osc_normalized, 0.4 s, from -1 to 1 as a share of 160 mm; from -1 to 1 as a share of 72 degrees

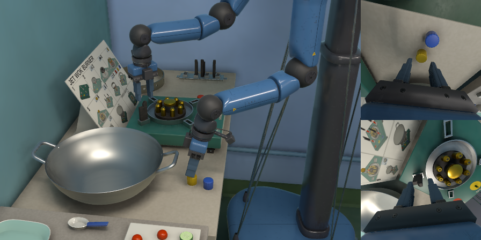R 573 44 169, 1 0 -100, -84 -55 0, 38. L 405 338 59, 24 -4 -97, 15 99 0, 45. Base. Camera 409 1467 866, 2 -87 -49, -100 -1 -2

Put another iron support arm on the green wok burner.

[-0.263, -0.491, 0.016, 0.005, 0.000, -0.255, 0.09, 0.000, 0.000, 0.000, 0.000, 0.000, 0.000, 0.05, 0.000, 0.000, 0.000]
